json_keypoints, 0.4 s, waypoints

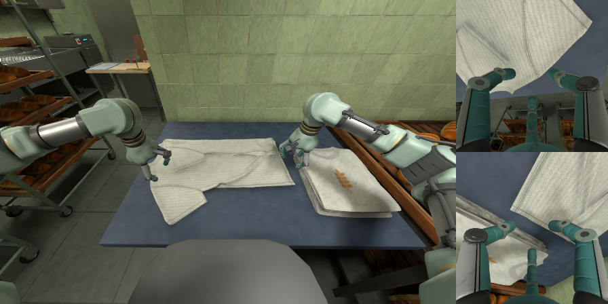R 550 -269 124, 10 0 -99, 99 13 10, 63, tips 0 -39 146, 34 20 146, -34 20 147. L 476 265 144, 14 0 -99, -96 -25 -14, 62, tips 0 39 147, 34 -20 147, -34 -19 147. Base. Head 0 42. Camera 110 0 561, 74 0 -67, 0 -100 0
{"right": {"points": [537.3, -269.3, 243.3, 508.7, -274.2, 119.7, 590.4, -263.6, 128.2], "thumb": [0.0, -39.3, 146.5], "index": [34.2, 19.8, 146.1], "middle": [-34.1, 19.9, 146.5]}, "left": {"points": [458.9, 264.9, 262.7, 436.9, 254.5, 138.2, 515.7, 275.0, 149.7], "thumb": [0.0, 38.8, 146.6], "index": [34.0, -19.8, 146.7], "middle": [-34.2, -19.4, 146.7]}, "base": [0.0, 0.0, 0.000], "head": [0.000, 0.735]}

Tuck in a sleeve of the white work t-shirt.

{"right": {"points": [517.7, -269.3, 182.3, 485.9, -293.4, 61.6, 553.4, -244.4, 62.9], "thumb": [0.0, -39.5, 146.4], "index": [34.3, 19.8, 146.1], "middle": [-34.9, 20.6, 146.6]}, "left": {"points": [371.3, 210.2, 203.0, 331.5, 212.6, 82.6, 413.6, 207.8, 83.5], "thumb": [0.0, 38.6, 146.4], "index": [34.3, -20.2, 146.4], "middle": [-34.2, -19.3, 146.8]}, "base": [0.1, 0.0, 0.000]}
